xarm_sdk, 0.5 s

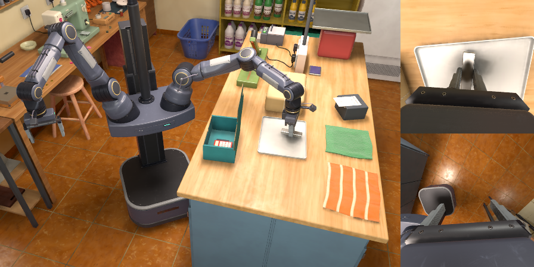R 327 -476 1005, 0 0 -100, 0 -100 0, 110. L 524 585 876, 7 9 -99, 75 -66 0, 26. Base. Camera 1561 -210 1938, -72 24 -65, 33 95 -2
right.set_servo_cartesian([327.4, -476.2, 1005.5, -180.0, 0.1, 0.1])
right.set_gripper_position(850)
left.set_servo_cartesian([523.7, 585.1, 875.7, -179.8, -6.6, 48.5])
left.set_gripper_position(198)
base.move(0.0, 0.0, 0.0)

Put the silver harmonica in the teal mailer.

right.set_servo_cartesian([327.3, -476.3, 1005.5, -180.0, 0.0, 0.1])
left.set_servo_cartesian([453.8, 552.1, 931.1, -180.1, -5.4, 50.2])
left.set_gripper_position(178)
base.move(0.1, 0.1, 0.0)
